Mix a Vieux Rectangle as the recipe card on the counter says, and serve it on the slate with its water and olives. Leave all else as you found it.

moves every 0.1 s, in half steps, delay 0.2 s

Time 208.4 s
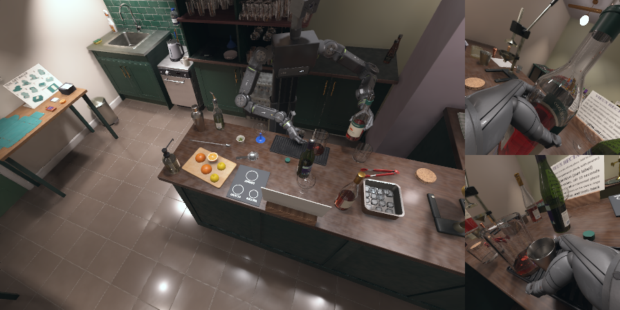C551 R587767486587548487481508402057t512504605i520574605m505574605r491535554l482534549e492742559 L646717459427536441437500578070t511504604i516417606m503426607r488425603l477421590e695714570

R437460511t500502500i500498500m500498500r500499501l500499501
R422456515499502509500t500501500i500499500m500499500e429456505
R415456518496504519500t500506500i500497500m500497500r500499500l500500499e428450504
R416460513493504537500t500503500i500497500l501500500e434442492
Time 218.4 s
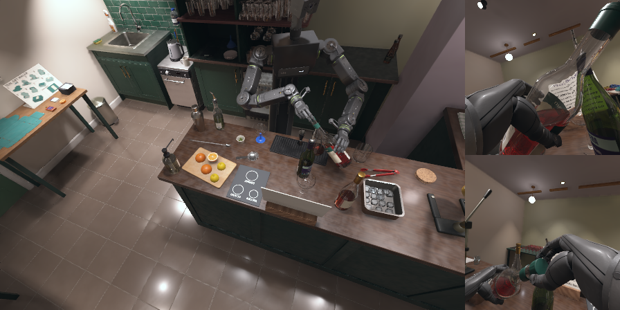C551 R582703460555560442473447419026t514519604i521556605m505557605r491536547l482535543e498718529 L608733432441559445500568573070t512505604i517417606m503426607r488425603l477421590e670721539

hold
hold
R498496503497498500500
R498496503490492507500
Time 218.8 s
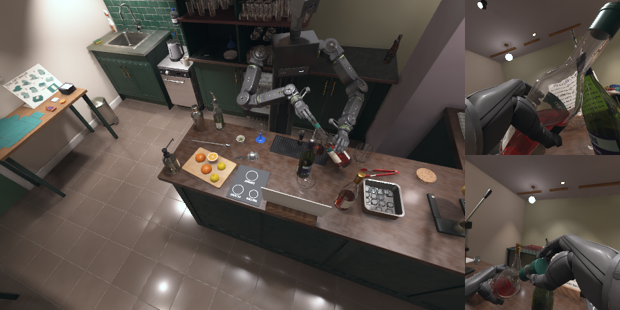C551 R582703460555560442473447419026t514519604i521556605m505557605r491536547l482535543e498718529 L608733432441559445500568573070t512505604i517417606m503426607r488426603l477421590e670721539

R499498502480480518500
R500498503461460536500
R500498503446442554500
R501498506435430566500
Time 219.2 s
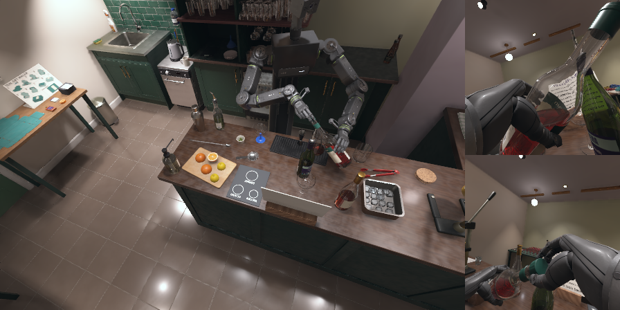C551 R582703460556559442482440422026t514519604i521556605m505557605r491536547l482535543e494717530 L608733432441559445499568573070t512505604i517418606m503426607r488426603l477421590e670721539

R501498506431426571500
R500498507429424570500
R500500507429424570500
R498500506429424570500
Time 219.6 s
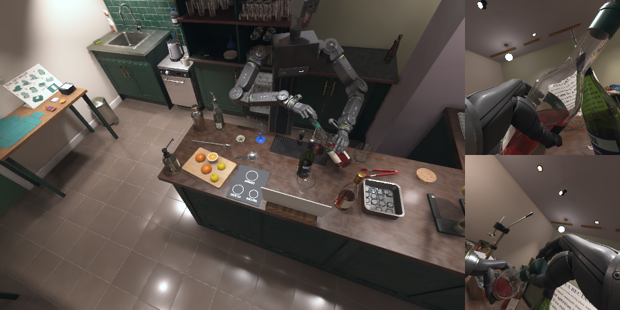C551 R583703460555560442535420451026t514519604i521556605m505557605r491536547l482535543e483704530 L608733432441559445500568573070t513505604i517418606m503426607r488426603l477421590e670721539

R496502505430424573500
R495502504430424573500
R493502503429424574500
R493502503430426573500
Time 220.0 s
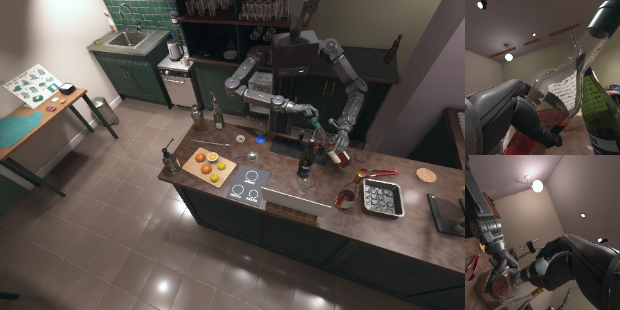C551 R584704460556559442576435508026t514518604i521556605m505557605r491536547l482535543e482682526 L608733432441559445500568573070t513505604i517418606m504426607r488426603l477421590e670721539

R494502501432426574500
R497500500432426574500
R499498502432426574500
R500496503430426573500t500513497m500495499
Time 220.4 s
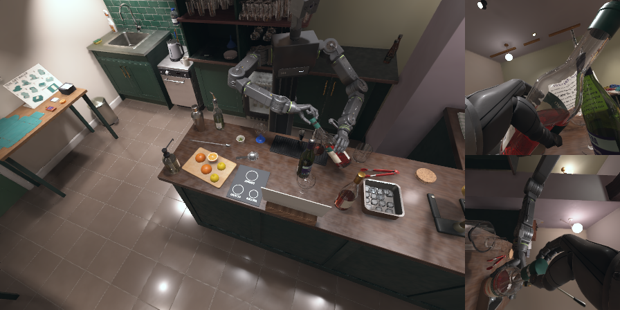C551 R583705459556559442578484560026t514519604i521556605m505557605r491536547l482535543e491668521 L608733432441559445500568573070t513505604i517418606m504426607r488426603l477421590e670721539

R501498506430426573500
R501498506430426573500
R501498506432430569500
R499498504442440559500
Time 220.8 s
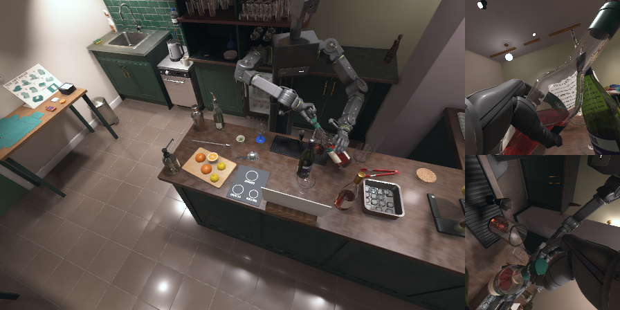C551 R583705459556560443541540582026t513519604i521556605m505558606r491536547l482535543e502657519 L608733432441559445500568573070t513505604i517418606m504426607r488426603l477421590e670721539

R499500504456454547500
R499500504473472527500
hold
hold
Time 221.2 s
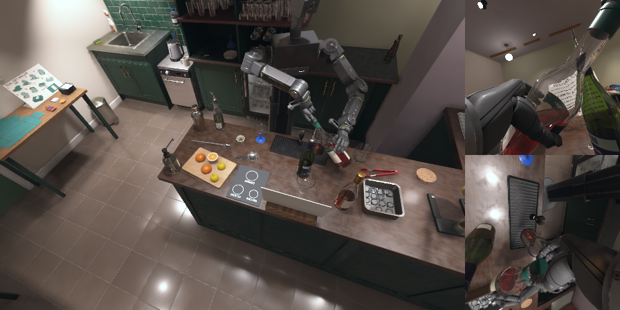C551 R583705459555560443495571570026t513519604i521556605m505558606r491536547l482535543e510650520 L608733432441559445499568573070t513505604i517418606m504426607r488426603l477421590e670721539

hold
hold
hold
hold
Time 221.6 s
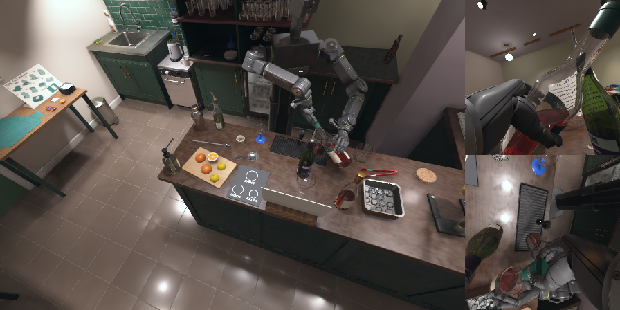C551 R583705459555560442490573567026t513519604i521556605m505558606r491536547l482535543e510649520 L608733432441559445500568573070t513505604i517418606m504426607r488426603l477421590e670721539

hold
hold
R499500504
R501500506
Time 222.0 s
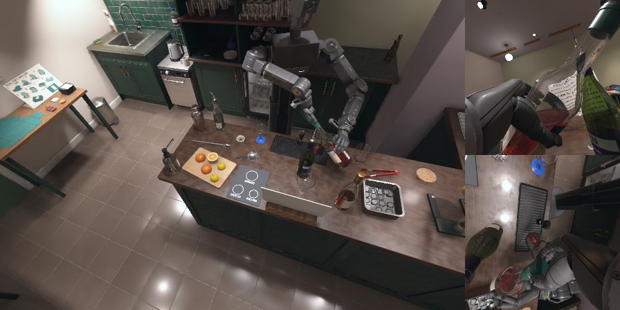C551 R583705459555560442491573567026t513519604i521556605m505558606r491536547l482535543e510649520 L608733432441559445500568573070t513505604i517418606m504426607r488426603l477421590e670721539

R501500506
hold
hold
Rt502513497i498494498m500493497
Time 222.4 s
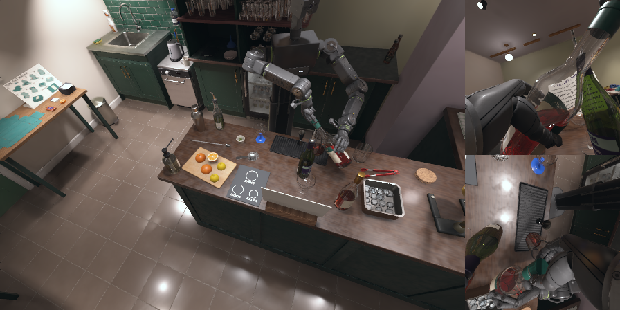C551 R584705459555560442491573567026t513519604i521556605m505558606r491536547l482535543e510650520 L608733432441558445500568573070t513505604i517418606m504426607r488426603l477421590e670721539

hold
hold
hold
hold
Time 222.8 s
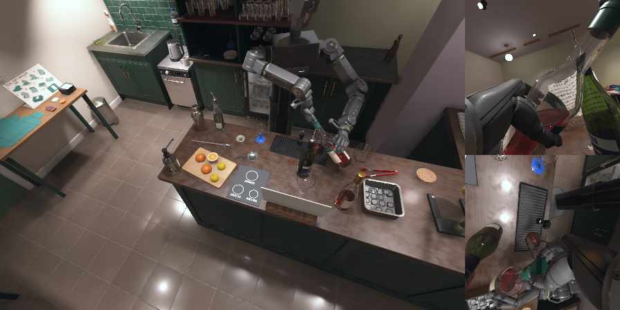C551 R584705459555560442491573567026t514519604i520556605m505557605r491536547l482535543e510650520 L608733432440558445500568573070t513505604i517418606m504426607r488426603l477421590e670721539

R498498503502504497500t500513497m500495499
R499500504508514489500
R499500504524530473500
R499500504545552451500
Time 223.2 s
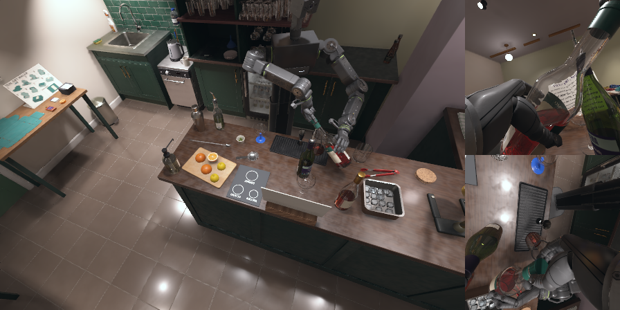C551 R584705459555560442492573568026t514519604i520556605m505557605r491536547l482535543e510650520 L608733432440558445500568573070t513505604i517418606m504426607r488426603l477421590e670721539

R499500502564568433500
R499500502574578422500
R498500503576582419500
R498498503579584419500
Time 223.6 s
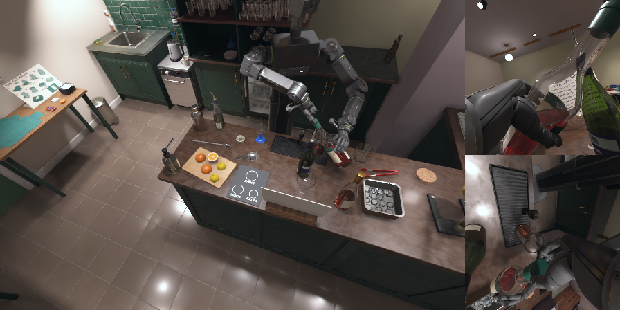C551 R585706459555560441532550581026t513519604i520556605m506558606r491536547l482535543e502658519 L608733432440558445500568573070t512505604i517418606m504426607r488426603l477421590e670721539

R498498503579584419500
R499496504577584418500
R500498503577584418500
R499498502577584418500
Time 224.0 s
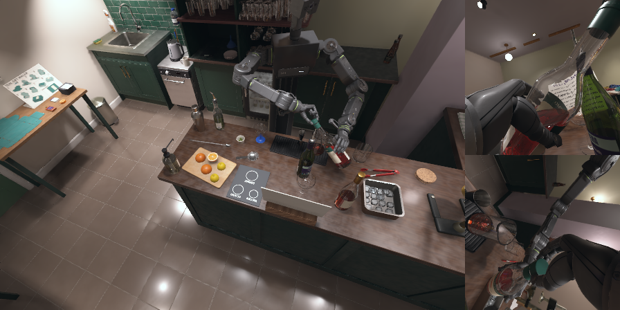C551 R585706459554560442578489561026t512519604i520556605m506558606r491536547l482535543e490671521 L608733432440559445500568573070t512505604i517418606m504426607r488426603l477421590e670721539

R497500500579582419500
R496500502579582419500i500495499m499493497
R498502503579584419500
R496502502579584419500
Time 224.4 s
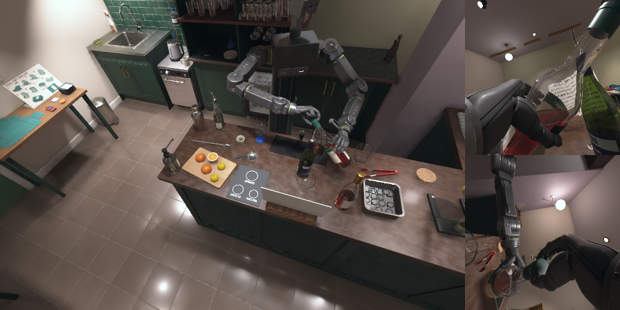C551 R585705458555560442576435504026t512519604i520556605m506558606r491536547l482535543e483688526 L608733432440559445499568573070t513505604i517418606m503426607r488426603l477421590e670720539

R496502502579586419500
R497502500577586418500
R497502500572580424500
R496502502560568435500
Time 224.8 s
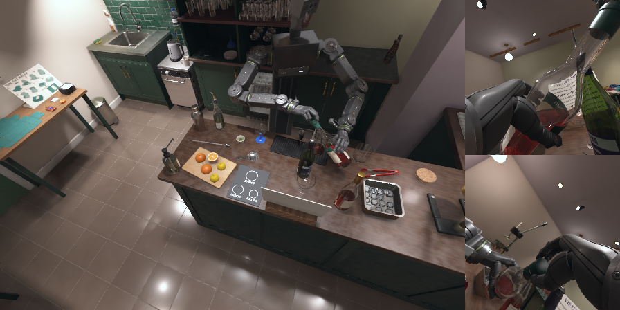C551 R585705458556561443528422444025t512519604i520556605m505558605r491536547l482535543e490714530 L608733432441559445500568573070t512505604i517418606m503426607r488426603l477421590e670721539

R498502503543550455500
R496500505524530473500
hold
Rt503513497m500493498
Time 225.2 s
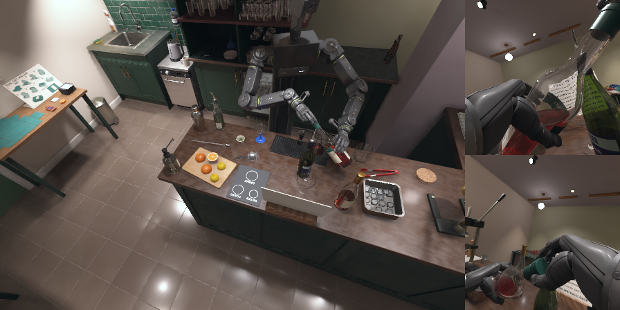C551 R585706458556560443478444420025t512519604i521556605m505558605r491536547l482535543e503725532 L608733432441559445500568573070t512505604i517418606m503426607r488426603l477421590e670721539

R499498504
hold
Re496494495
hold
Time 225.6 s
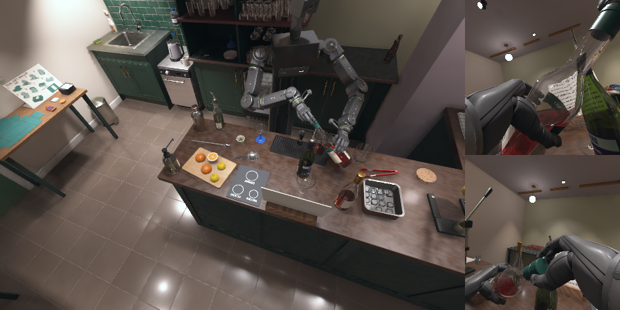C551 R584706458556560442473447419025t513519604i521556605m505558605r491536547l482535543e504725532 L608733432441559445500568573070t512505604i517418606m503426607r488425603l477421590e670721539

hold
hold
hold
hold
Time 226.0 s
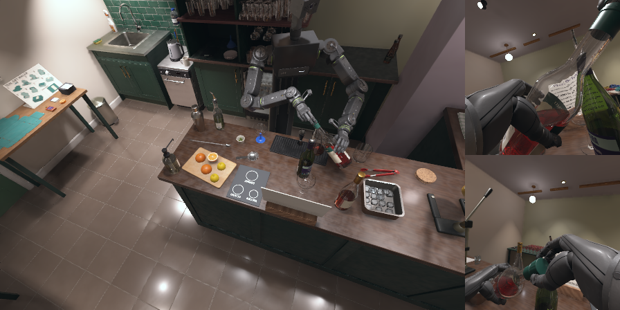C551 R585706458556560442473447420025t513519604i521557605m505558605r491536547l482535543e503725531 L608733432441559445500568573070t512505604i517418606m503426607r488425603l477421590e670721539

hold
hold
hold
hold
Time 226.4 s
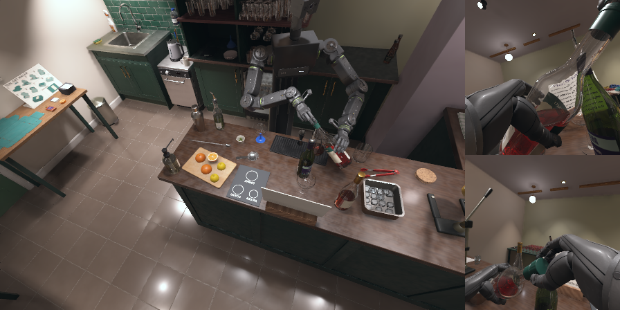C551 R585706458556560442474447420025t513519604i521557605m505558605r491536547l482535543e503725531 L608733432441559445500568573070t512505604i517418606m503426607r488425603l477421590e670721539

hold
hold
hold
hold
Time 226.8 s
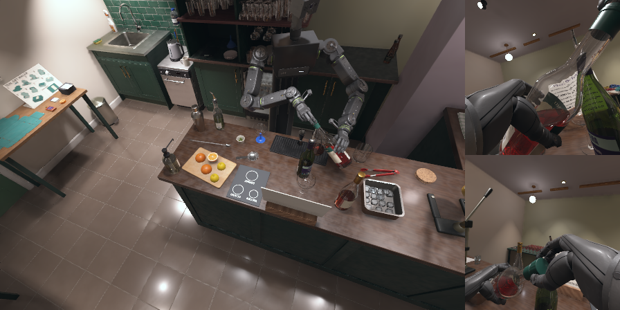C551 R585706458556560442474447420025t513519604i521557605m505558605r491536547l482535543e503725531 L608733432441559445500568573070t512505604i517418606m503426607r488425603l477421590e670721539

hold
Lt505442490i500527501m501519496
hold
hold
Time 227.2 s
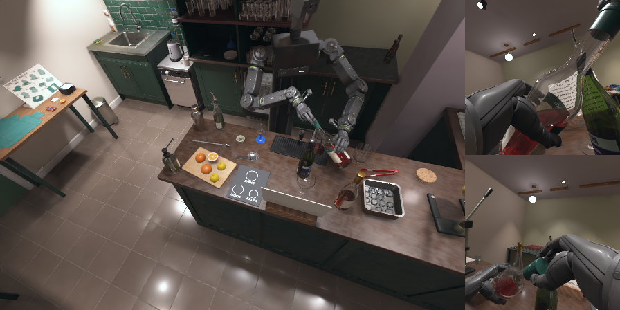C551 R585706458556560442474447420025t513519604i521557605m505558605r491536547l482535543e503725531 L608733432441559445500568573070t512505604i517418606m503426607r488425603l477421590e670721539

Ri498494499
hold
hold
hold
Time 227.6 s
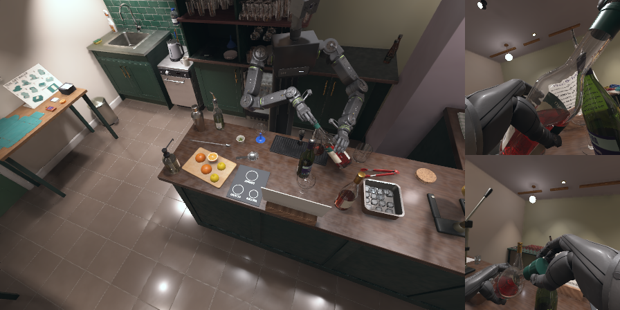C551 R585706458556560442474447420025t513519604i520557605m505558605r491536547l482535543e503725531 L608733432441559445500568573070t512505604i517417606m504426607r488426603l477421590e670721539

hold
hold
hold
hold
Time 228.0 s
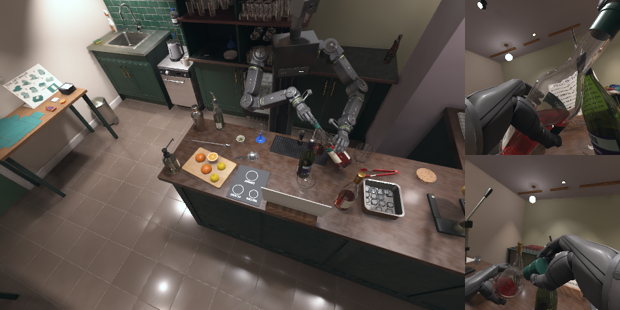C551 R585706458556560442474447420025t513519604i519557606m505558605r491536547l482535543e503725531 L608733432441559445500568573070t512505604i517417606m504426607r488426603l477421590e670721539

Lt506442490
hold
hold
hold
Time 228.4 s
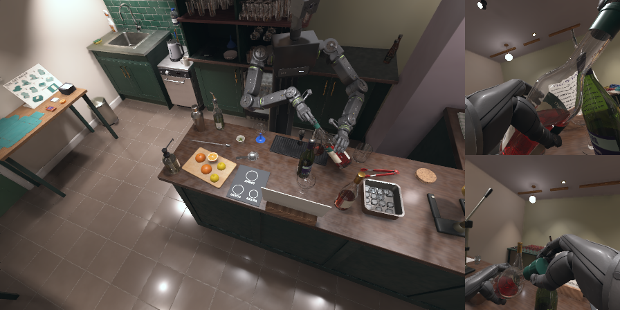C551 R585706458556560442473447420025t513519604i520557606m505558605r491536547l482535543e503725531 L608733432441559445500568573070t512505604i517417606m504426607r488426603l477421590e670721539

hold
hold
hold
hold
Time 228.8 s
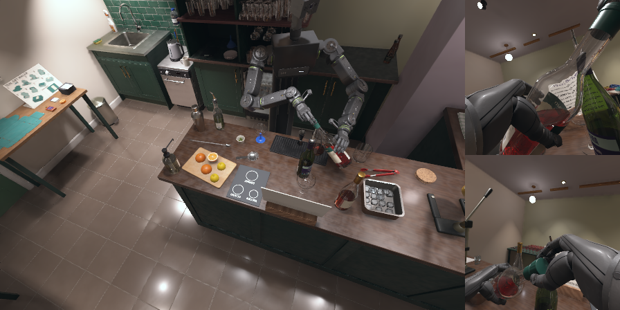C551 R585706458556560442473447420025t513519604i520557606m505558605r491536547l482535543e503725531 L608733432441559445500568573070t513505604i517417606m504426607r488426603l477421590e670721539

hold
hold
hold
hold
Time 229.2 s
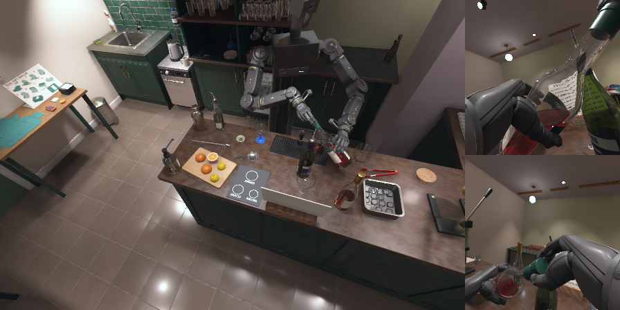C551 R585706458556560442473447420025t513519604i520557606m505558605r491536547l482535543e503725531 L608733432441559445500568573070t513505604i517417606m504426607r488426603l477421590e670721539

hold
hold
hold
hold
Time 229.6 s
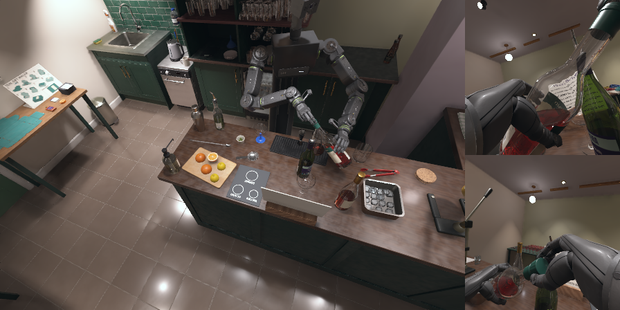C551 R585706458556560442473447420025t513519604i520557606m505558605r491536547l482535543e503725531 L608733432441559445500568573070t513505604i517417606m504426607r488426603l477421590e670721539

hold
hold
hold
Rt501508499i500495499m500495499
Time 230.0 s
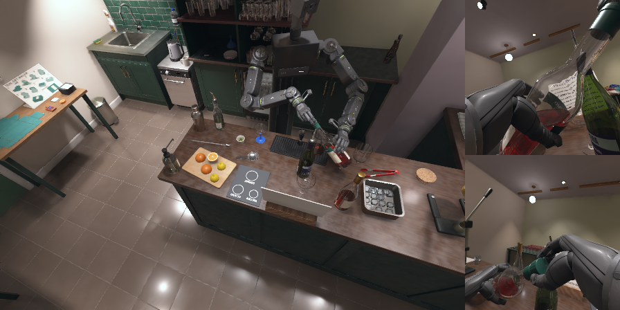C551 R585706458556560442473447420025t513519604i520557606m505558605r491536547l482535543e503725531 L608733432441559445500568573070t513505604i517417606m504426607r488426603l477421590e670721539

Rt500502500i500499500m500499500
Rt500499500i500501500m500501500
Rt500499500i499502500m500502500
Rt500498500i500502500m500502500
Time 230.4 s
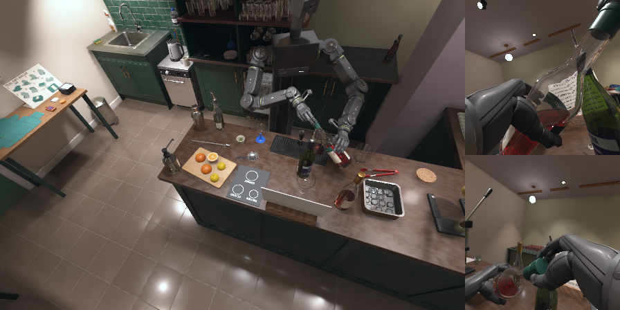C551 R585706458556560442473447420027t513518604i520557606m505559606r491536547l482535543e503725531 L608733432441559445500568573070t513505604i517417606m504426607r488426603l477421590e670721539

Rt500498500i500502500m500502500
Rt500493500i500509500m500506500r500500501l500500501
Rt500495500i500509499r501497503l501498504
Ri500506499r500499504l500499503
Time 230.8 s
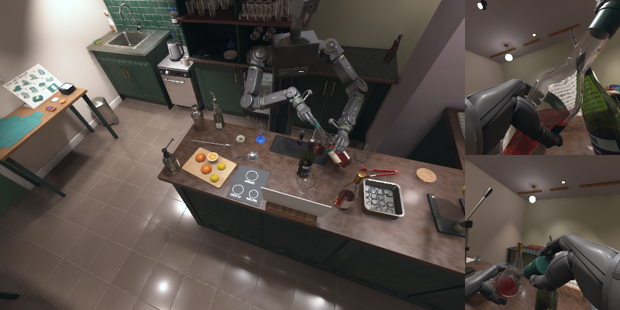C551 R585706458556560442473447420032t513516604i520561606m505561606r491536547l482535543e504725531 L608733432441559445500568573070t514505604i517418606m504426607r488426604l477421590e670721539

Ri500501499r500498506l501498503 Li500527501m500518496r500504500
R498498503496496502500i500499500l500499504
R498498503490490510500r500499504
R498496503475476524500
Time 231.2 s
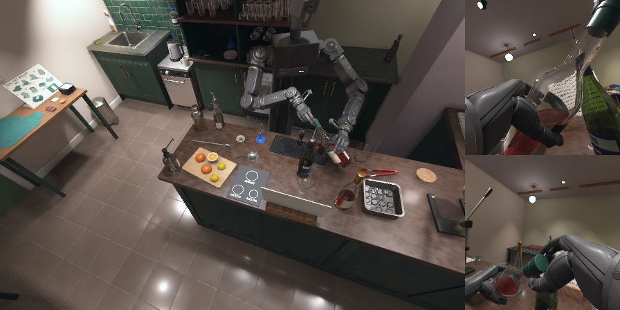C551 R585706458556560442473447420042t513512604i520568605m505566606r492534552l482533546e503725531 L608733432441559445500568573070t515505604i516417606m504427607r488426604l477421590e670721539

R499496504455454544500
R496496505437434563500r500500501l501500501 Lt502441490
R496498505427422573500e406398486
R495498506422418577500
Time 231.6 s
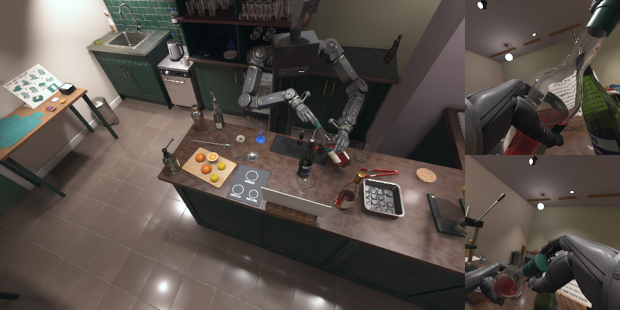C551 R585706458555560442497432427042t513512604i520567605m505566606r492533555l482532549e495719531 L608733432441559445499568573070t515505604i516417606m504427607r488426604l477421590e670721539

R495496506421416578500
R495496506422416580500
R494494505422416580500 Lt501441490i501528501
R492496504421416581500
